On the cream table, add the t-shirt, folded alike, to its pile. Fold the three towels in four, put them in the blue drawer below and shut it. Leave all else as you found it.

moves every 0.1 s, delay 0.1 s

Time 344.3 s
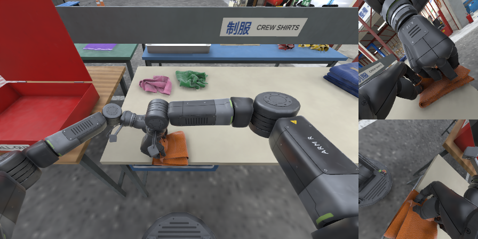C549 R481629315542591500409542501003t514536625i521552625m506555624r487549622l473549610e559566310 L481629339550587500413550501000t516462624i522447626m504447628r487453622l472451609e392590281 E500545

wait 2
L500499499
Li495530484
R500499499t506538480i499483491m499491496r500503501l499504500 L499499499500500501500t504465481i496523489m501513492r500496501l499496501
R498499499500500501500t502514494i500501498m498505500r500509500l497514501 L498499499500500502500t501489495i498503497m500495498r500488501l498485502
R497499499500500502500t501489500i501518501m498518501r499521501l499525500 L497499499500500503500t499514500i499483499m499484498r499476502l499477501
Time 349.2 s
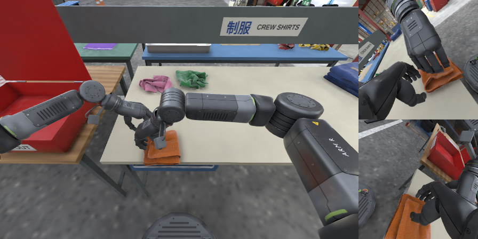C549 R479613317509600499402509518043t515518624i521576625m504576625r487576621l472578609e579565307 L460614339510600501402510481043t515482624i521424625m504424625r488424621l472422609e379567279 E500545

R543488505501515504500 L494490495499482504500e490485490
R542490506501515504500 L494491496499482504500
R542493506501516504500 L494492496499482504500
R543495505501516503500e540497476 L493494496498481504500
R542497505500517502500e536496476 L493495495499482503500
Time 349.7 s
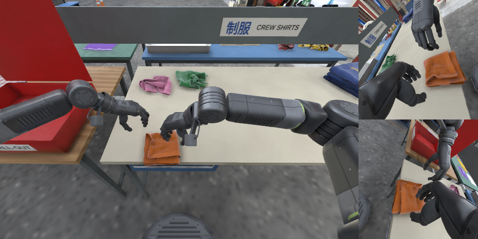C549 R500608320501600500411501546043t515518624i521576625m504576625r487576621l472578609e601564296 L456610337502600501413502450043t515482624i521424625m504424625r488424621l472422609e375561275 E500545

R541498506500518501500 L493496495500483502500
R540499506500518500500 L493498495500483501500
R540499506500518500500 L493498496500483500500
R540499506500518500500 L493498496500483500500
R540499506500519499500 L493498495500483500500
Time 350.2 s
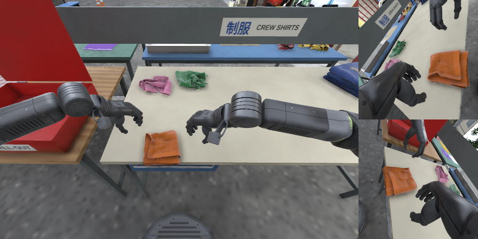C549 R521608323499600500430499571043t515518624i521576625m504576625r487576621l472578609e616563283 L452609335500600501433500426043t515482624i521424625m504424625r488424621l472422609e372560271 E500545

R540500507500519499500 L493497495500483500500
R540500507500519500500 L493498496500483500500
R540499507500519500500e518492476 L493498496500483500500
R539499507500519500500e515492478 L493498496500483500500
R538499507500518499500 L493498496500483500500
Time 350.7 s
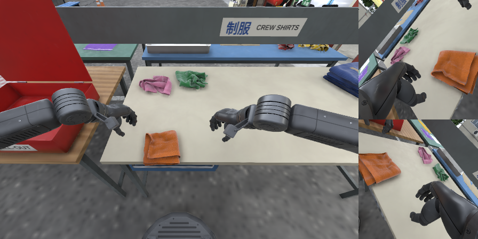C549 R542608327500600500458500591043t515518624i521576625m504576625r487576621l472578609e625561270 L448608333500600501458501409043t515482624i521424625m504424625r488424621l472422609e371560268 E500545

R537499507500518499500 L493499496500484500500
R531499506500515500500 L494499496500487500500
R522499504500511500500 L496499497500490500500
R511499502 L498500498
R504499500
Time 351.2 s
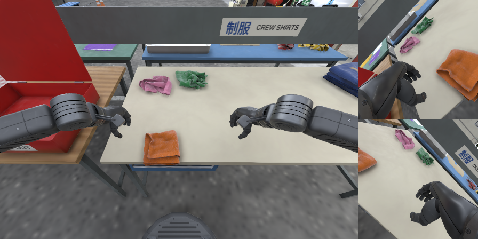C549 R557608330500600500483500599043t515518624i521576625m504576625r487576621l472578609e629560263 L445608332500600501481501402043t515482624i521424625m504424625r488424621l472422609e371561268 E500545

R500500500500500500500 L499500500499500500500
hold
hold
R500499499
hold
B507498500
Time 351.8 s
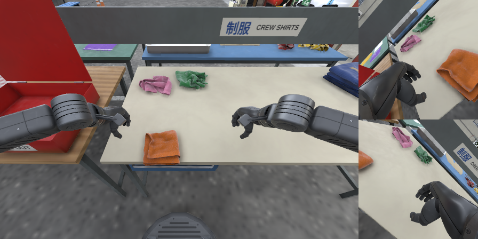C549 R558608330500600500484500599043t515518624i521576625m504576625r487576621l472578609e629560263 L445608332500600500481500402043t515482624i521424625m504424625r488424621l472422609e371561269 E500545

L500499499 B518493500
B532488500
B543484499
B552481499
B557479499
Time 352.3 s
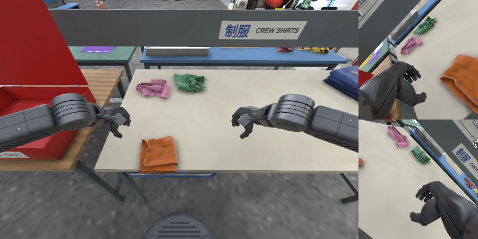C549 R558608331500600500484500599043t515518624i521576625m504576625r487576621l472578609e630560267 L445608333501600500481500402043t515482624i521424625m504424625r488424621l472422609e373561273 E500545

B560478500
B557479499
B552481499
B545484499
L499498497 B535487500
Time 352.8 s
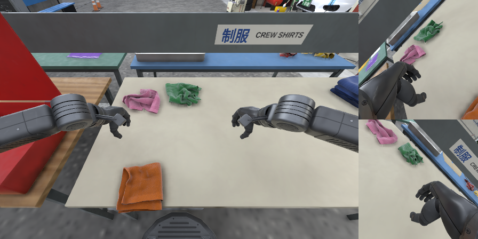C549 R558608330500600500484500599043t515518624i521576625m504576625r487576621l472578609e629560264 L445608331500600500481500402043t515482624i521424625m504424625r488424621l472422609e371561270 E500545

B523492500
B510496500
L498498496501500500500
hold
hold
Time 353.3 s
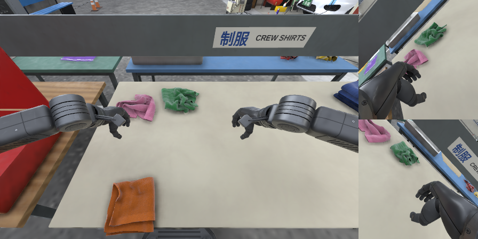C549 R558608330500600500484500599043t515518624i521576625m504576625r487576621l472578609e629559262 L445607331500600500481500402043t515482624i521424625m504424625r488424621l472422609e371561268 E500545

hold
hold
hold
hold
hold
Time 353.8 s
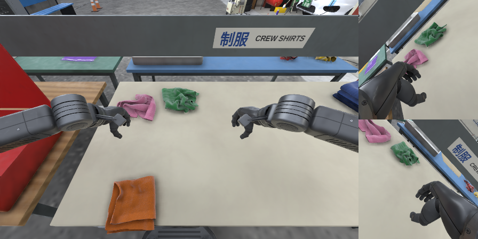C549 R558608330500600500484500599043t515518624i521576625m504576625r487576621l472578609e629560263 L445608332500600500481500402043t515482624i521424625m504424625r488424621l472422609e371561268 E500545

hold
B501508500
B502523500
B502537499
B502542499
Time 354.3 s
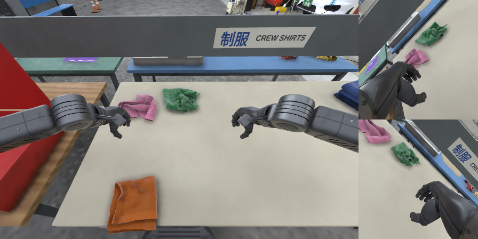C549 R557608330499600500484500599043t515518624i521576625m504576625r487576621l472578609e626560263 L444607332499600500481500402043t515482624i521424625m504424625r488424621l472422609e368561269 E500545

B502538499
B502524500
hold
hold
hold
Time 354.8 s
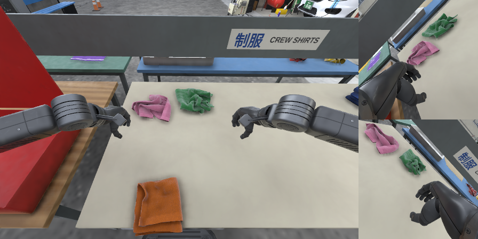C549 R559608330500600500484500599043t515518624i521576625m504576625r487576621l472578609e632560262 L447608332501600500481500402043t515482624i521424625m504424625r488424621l472422609e374561269 E500545

hold
hold
hold
hold
hold
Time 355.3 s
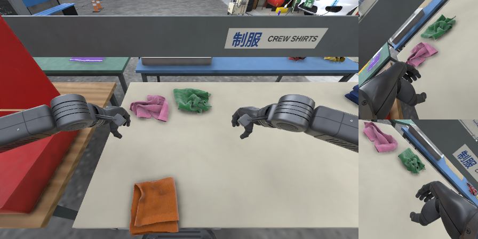C549 R558608330500600500484500599043t515518624i521576625m504576625r487576621l472578609e629560263 L445608332500600500481500402043t515482624i521424625m504424625r488424621l472422609e371561268 E500545

hold
hold
R493499505500496500500t500502500i500498500m500498500r500498500l500497500 L498499503
R485499512501492500500t500504500m500499500r500496500l500496500 L497499507
R476500520502488499500t501518497i500491499m500495499 L495500512500499500500
